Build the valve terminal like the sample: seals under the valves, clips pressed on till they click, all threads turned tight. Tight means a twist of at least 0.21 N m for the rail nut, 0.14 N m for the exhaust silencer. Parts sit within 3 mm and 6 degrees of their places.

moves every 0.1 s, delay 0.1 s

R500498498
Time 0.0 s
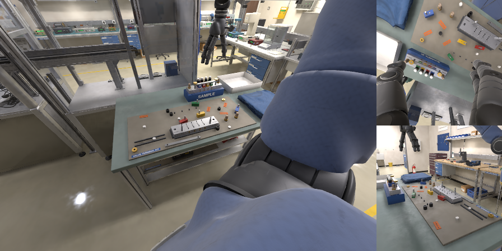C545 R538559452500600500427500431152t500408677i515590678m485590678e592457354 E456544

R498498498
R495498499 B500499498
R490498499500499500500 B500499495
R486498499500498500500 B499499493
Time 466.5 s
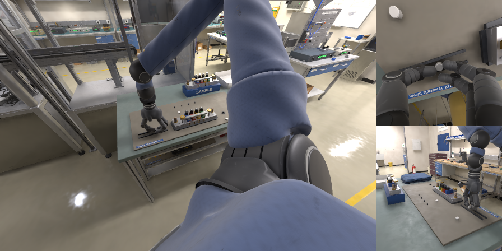C545 R451639378500600500600500500007t500483659i515516660m485509659e535486394 E452544

hold
R501492499
R503484500500502500500
R512475505500509500500e529497497
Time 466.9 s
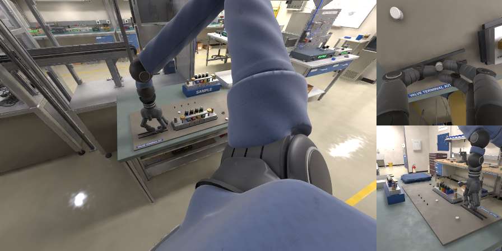C545 R451637378500600500600500500007t500483659i515516660m485509659e536486393 E452544

R522471511500517500500
R534472518500526500500
R541477522500533500500
R545481524500536499500m500499500
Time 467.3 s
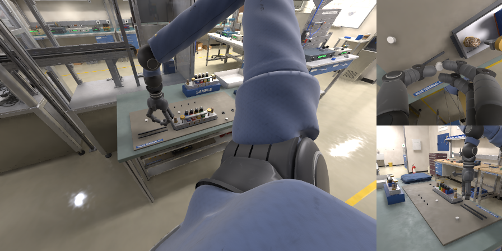C545 R462626384499600500596501471007t500483659i515516660m485509659e553484391 E452544

R545481524500536499500t500503499i500496499
R545480524500536499500e557518491
R545481524500536498500m500499500e554523492
R543485523500534498500i500495498e547523492
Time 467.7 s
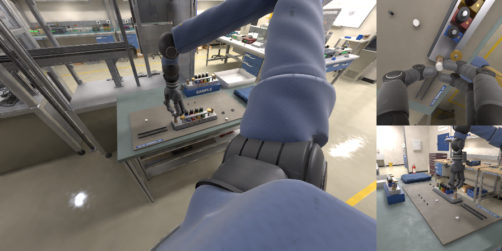C545 R481619395498600500568501427006t500483659i515516661m485508659e579490387 E452544

R537491520500529498500m500499500e537520492
R524500513501519498500e517505494
R511508505501509498500e499491496
R502506500e493489498
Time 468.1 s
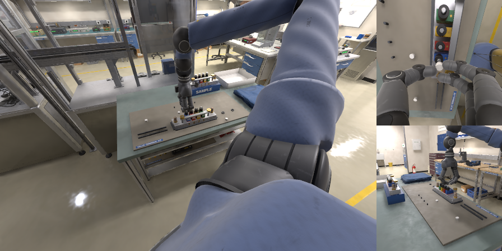C545 R493617402499600500538500407005t500483659i515515661m485507659e595498384 E452544

Rt500502499i500496498m500501500
R501499499
hold
hold
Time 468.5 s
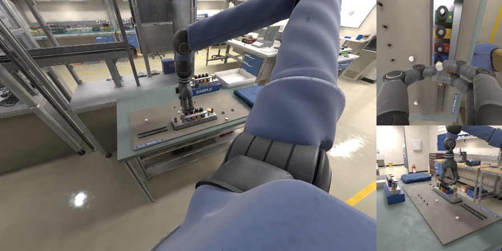C545 R494619403500600500537500407006t500483659i515515661m485508659e594494383 E452544

hold
hold
hold
hold
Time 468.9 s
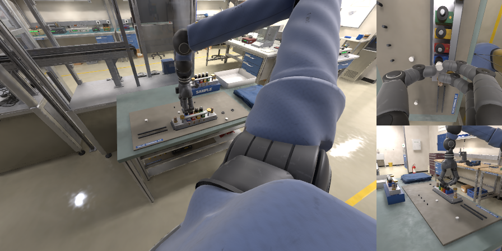C545 R494619403500600500537500407006t500483659i515515661m485508659e593494383 E452544

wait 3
R500501499
R500503499
R500504499
R500504499
hold
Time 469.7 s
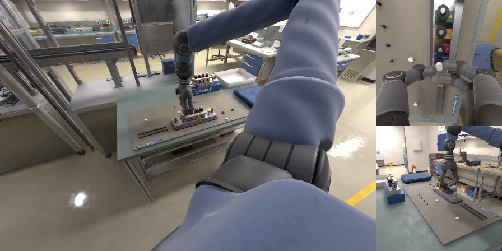C545 R494620403500600500537500407006t500483659i515515661m485508659e593495383 E452544

hold
R500498498
hold
hold
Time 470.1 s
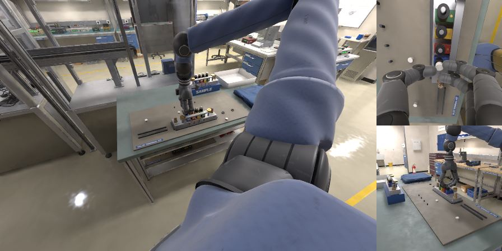C545 R494621403500600500537500407006t500483659i515515661m485508659e593495384 E452544

R500499499
R500500499
hold
hold
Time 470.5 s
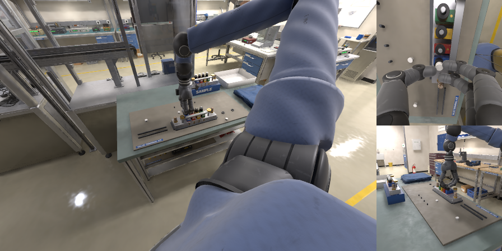C545 R494621403500600500537500407006t500483659i515515661m485508659e593495384 E452544

R500499498
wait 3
Rt500501499i500498499
Rt500501500i500499500
Rt500498500i500502500m500502500
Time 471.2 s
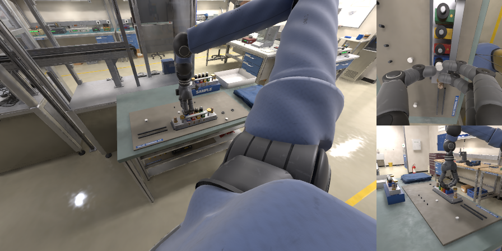C545 R494621403500600500537500407006t500483659i515515661m485508659e593495384 E452544

Rt500497500i500503500m500503500
Rt500496500i500504500m500505500
Rt500493501i500506500m500511501
Rt500497500i500503500
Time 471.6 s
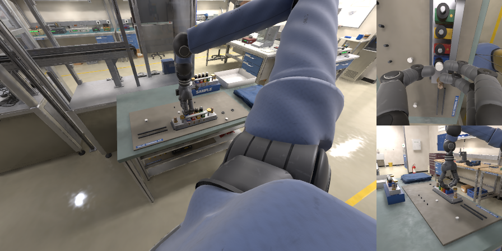C545 R494621403500600500537500407013t500479659i515519661m485512659e593495384 E452544

hold
Rm500503500
hold
Ri500500499m500501500
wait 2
R500493499
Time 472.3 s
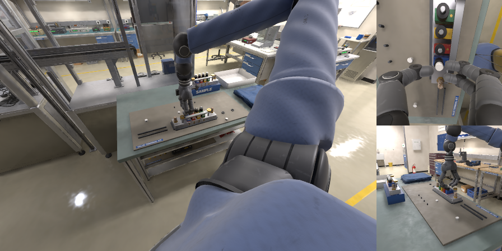C545 R494621403500600500537500407021t500477659i515521660m485521660e593495384 E452544

R501489498
R505488493
R509493487
R510498487
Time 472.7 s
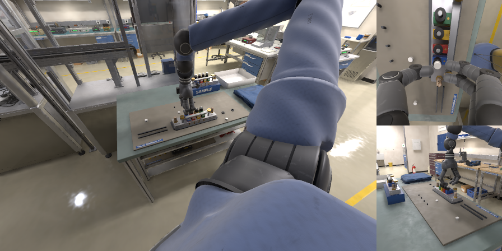C545 R495618401500600500537500407021t500477659i515521660m485521660e595495383 E452544

R507504491
R503507495
R501509498
R501510498
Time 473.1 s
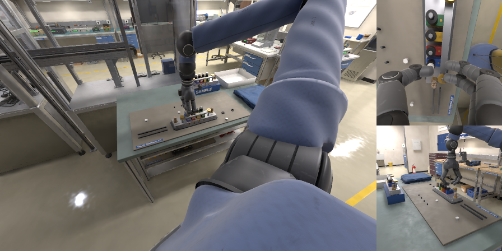C545 R498620399500600500537501407021t500478657i515521660m485521660e598497382 E452544

R501512497
hold
R502510496t500499505
Rt500499506
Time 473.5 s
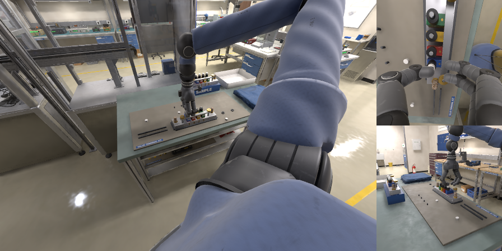C545 R497621400499600502537502407020t500478654i515521660m485521660e598498383 E452544

R502509496t500498507
R502508496t500496508i500501500m500502500
R502503496t500495509
R501498496
R495490497t500494508
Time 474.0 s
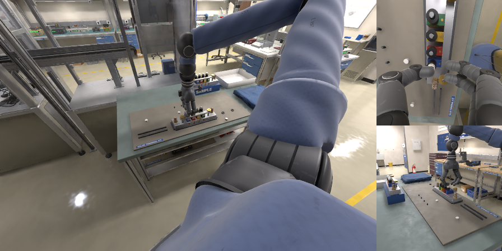C545 R498620399499600502537502407021t500478657i515522660m485522660e599498382 E452544

R487484499
R473489501t500497502
R461499502t500502496
R454507503t500503495
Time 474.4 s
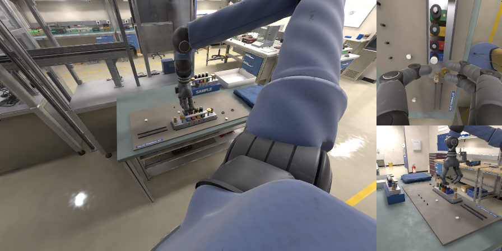C545 R492616399500600500537500407027t500473664i515522660m485523660e591491382 E452544

R451510503
R450511504t500501498
R449510503
R449510503
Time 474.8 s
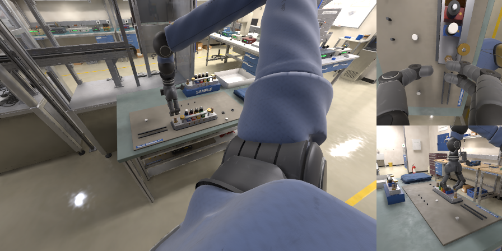C545 R472620401502600500537499407024t500476659i515522660m485523660e567484388 E452544

R449510503e451505512
R449510504
R449510504
R452509504
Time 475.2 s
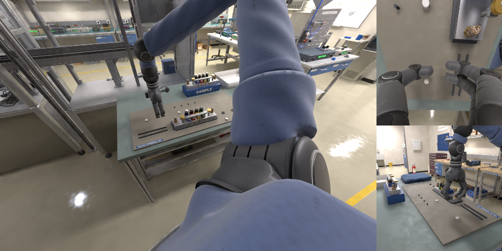C545 R451626402501600500537499407024t500476659i515522660m485523660e543484392 E452544

R457508503
R467506502
R478503501
R489500500
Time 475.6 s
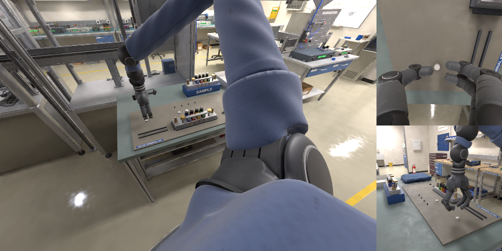C545 R433630404501600500537499407024t500476659i515522660m485523660e525485393 E452544

hold
hold
hold
hold
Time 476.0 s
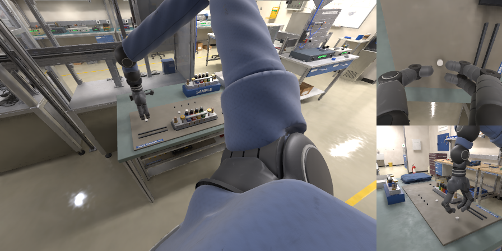C545 R430630404500600500537500407024t500476659i515522660m485523660e522485393 E452544

hold
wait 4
R501498500
hold
hold
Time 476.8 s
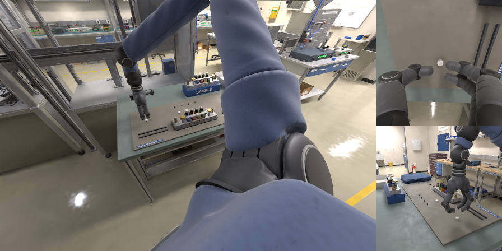C545 R430630405500600500537500407024t500476659i515522660m485523660e523485393 E452544

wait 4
R500503498
R500509498
R500517498
R499521498
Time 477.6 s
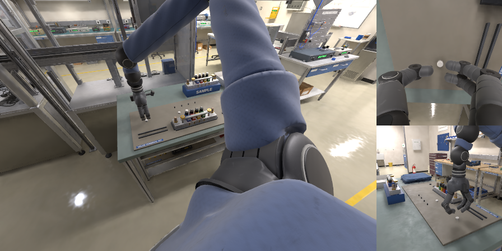C545 R430632405500600500537500407024t500476659i515522660m485523660e522486393 E452544

R499520498
R500515498
R501510498
R501507498
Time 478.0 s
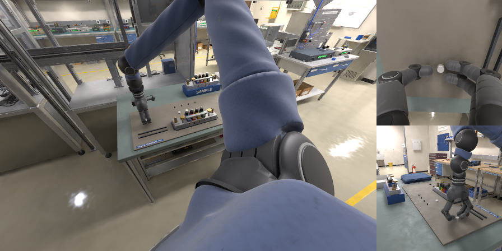C545 R430641404501600500537500407024t500476659i515522660m485523660e519491395 E452544

hold
hold
Rt500504500i500496500m500496500
hold
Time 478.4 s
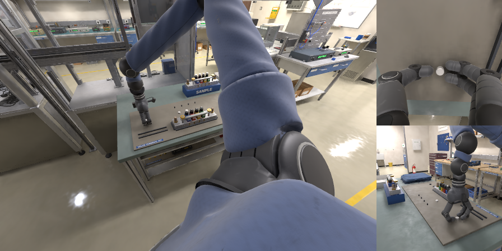C545 R430643404500600500537500407024t500476658i515522660m485523660e519492396 E452544

Rt500504500i500495500m500495500
Rt500503500i500495500m500496500
Rt500503500m500496500
Ri500496500m500496500
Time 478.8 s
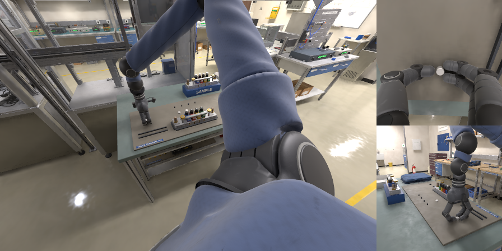C545 R430643404500600500537500407015t500480658i515517660m485518660e519492396 E452544

Rt500503500i500496500m500496500
Rt500504501i500496501m500496501
Ri500496501m500496501
Rt500499500i500495500m500501500
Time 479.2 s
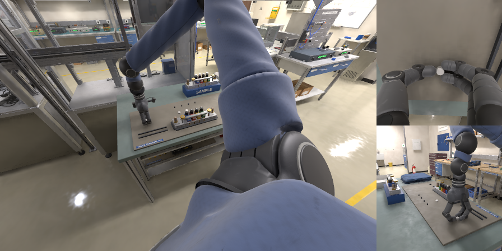C545 R430643404500600500537500407008t500483659i515513660m485515660e519492396 E452544

R500500499i500494500
Rt500502499i500499499m500498499
Rt500504499i500499499m500496499
hold
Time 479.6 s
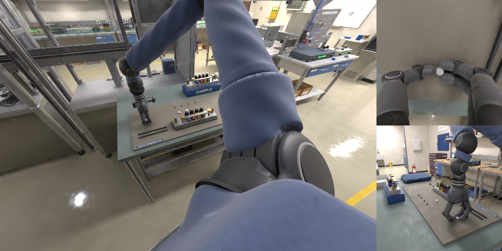C545 R430643404500600500537500407007t500483658i515510660m485515660e519492396 E452544

hold
Rt500503499
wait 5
R500495499
R501491499e506500501
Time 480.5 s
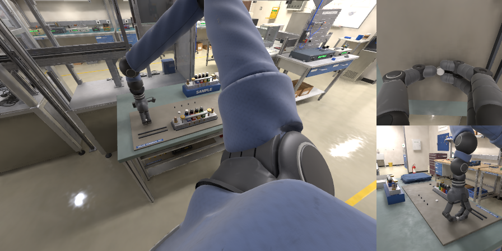C545 R430643404500600500537500407006t500484658i515511660m485514660e519492396 E452544

R507484499e513499501
R516480499e522494499
R531478499
R542479500
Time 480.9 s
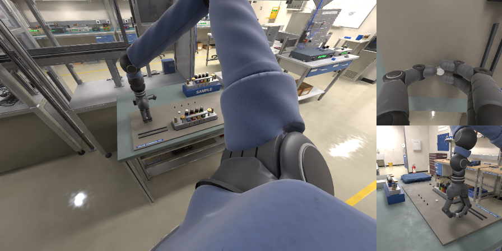C545 R434637404500600500537500407006t500484658i515511660m485514660e525490395 E452544

R548479501500501500500
R550480501
R550480500
R550479500
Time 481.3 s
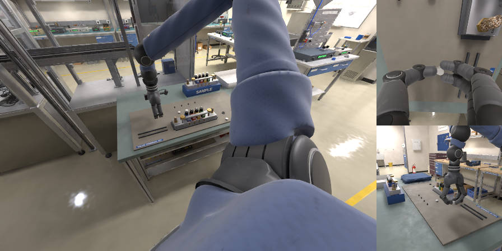C545 R452629405499600500536501407006t500484658i515511660m485514660e546486393 E452544

R550479501
R550479501e555506490
R550479501e554509488
R550479501e553511486
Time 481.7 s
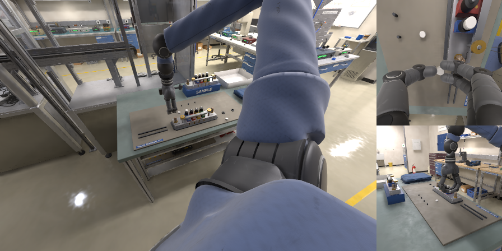C545 R473621406499600500536501407006t500484658i515511660m485514660e571487388 E452544

R547481501m500496498
R544482501
R539492500e534507486
R536505500e524501487
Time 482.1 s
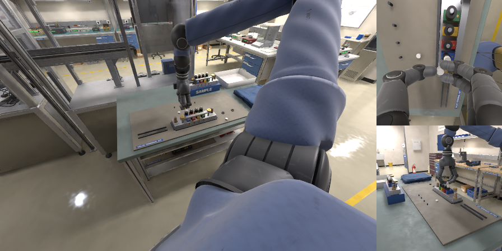C545 R493614407498600500536501407006t500484658i515511660m485513660e594492382 E452544

R526513500e513502493
R512515500
R503510499
hold
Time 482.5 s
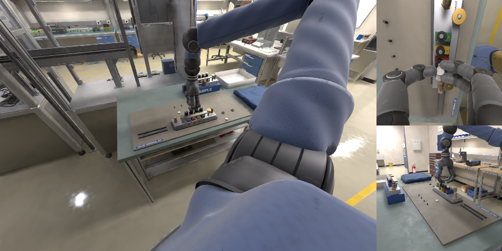C545 R503618407499600500536500407006t500484658i515511660m485513660e601494378 E452544

R500498498
hold
hold
R500499499
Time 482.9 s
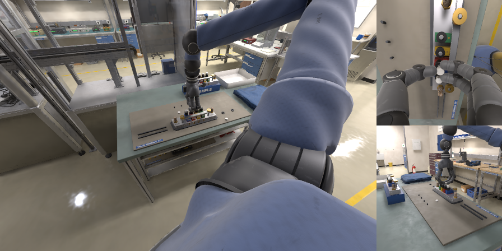C545 R504619407500600500536500407006t500484658i515511660m485513660e601494379 E452544

hold
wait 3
R500501499500499500500
R500504499
R500505499
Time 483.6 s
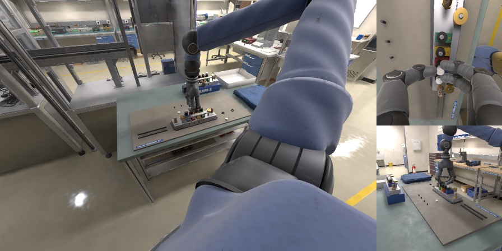C545 R504620407500600500537500407006t500484658i515511660m485513660e601494379 E452544

R500504499
R500502499
hold
hold
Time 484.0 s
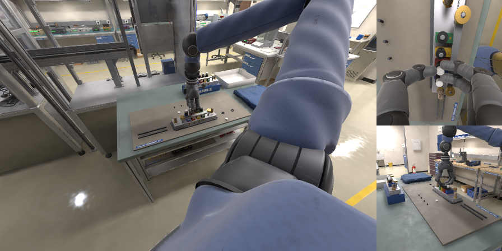C545 R504622407500600500537500407006t500484658i515511660m485513660e600495380 E452544

hold
R500499498
R500500498
hold
hold
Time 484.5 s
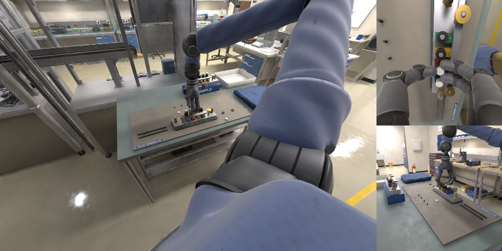C545 R504623407500600500537500407006t500484658i515511660m485513660e600496380 E452544

hold
Rt500501500m500498499
Rt500501500i500499500m500499500
Rt500499500i500502500m500502500
Rt500497500i500503500m500503500
Rt500496500i500505500m500504500
Rt500496500m500504500
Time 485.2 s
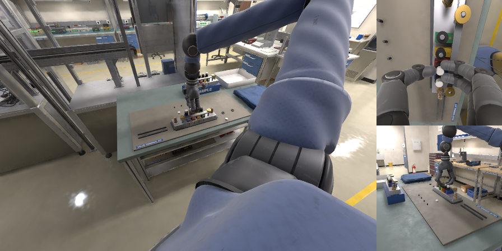C545 R504623407500600500537500407010t500482659i515512660m485515660e600496380 E452544

Rt500499500i500505500m500502500
Rm500501500
hold
hold
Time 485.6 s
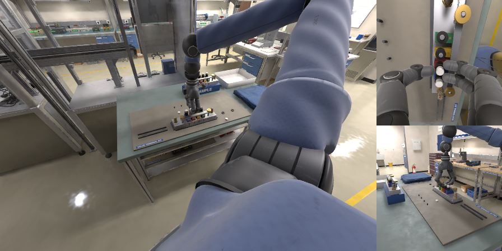C545 R504623407500600500537500407016t500480659i515518660m485518660e600496380 E452544

Ri500501500
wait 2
R500494499
R500489498
R502487492
R504490486
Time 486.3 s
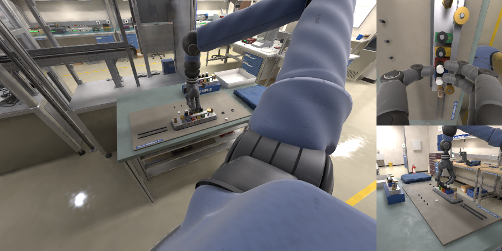C545 R504620407500600500537500407016t500480659i515519660m485518660e601495379 E452544

R504496486
R504502489
R502507494
R500509497
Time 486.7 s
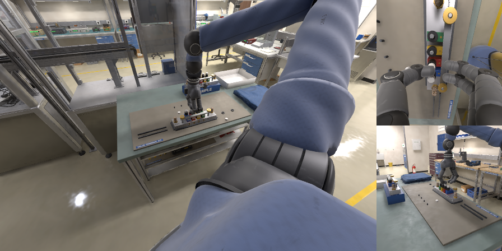C545 R505620402500600500537500407016t500480658i515519660m485518660e604495377 E452544

R500510498
R501512497
R501511497t500499504
hold
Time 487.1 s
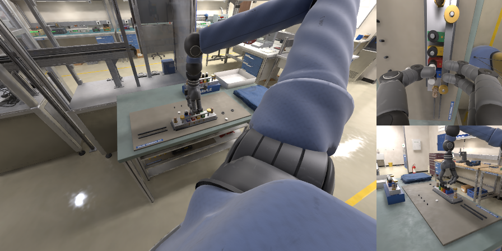C545 R505621403499600501537502407015t500481654i515519660m485518660e604496378 E452544

Rt500498506
Rt500497507
R502508496t500492508i500504500m500504500
R502503496t500491509
R502495496t500490510m500504500
R504483497t500490509
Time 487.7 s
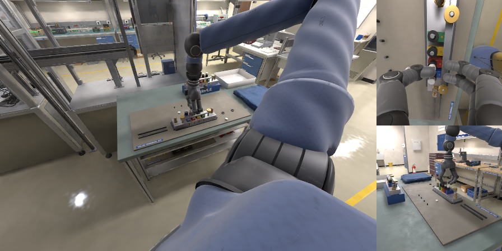C545 R505621403499600501537502407018t500480656i515521660m485521660e604497378 E452544

R508473499t500491506
R519476501t500499499e513482480
R531487501500499499500t500504495e513469471
R540496502t500505495e515471469
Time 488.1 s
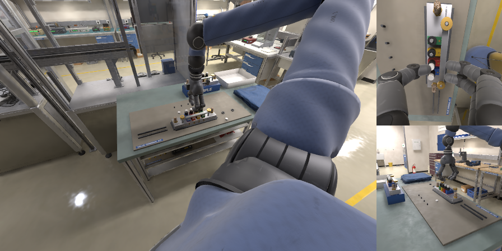C545 R509613402499600500537500407029t500471664i515522660m485523660e608492372 E452544

R546506503e524489473
R551515504e530502476
R553519505e528504477
R553518504
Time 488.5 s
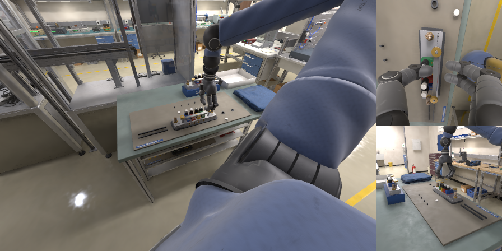C545 R528616405500600500538500407025t500475659i515522660m485523660e618485360 E452544

R552517503
R551516503501499499500
R548515503
R539515503
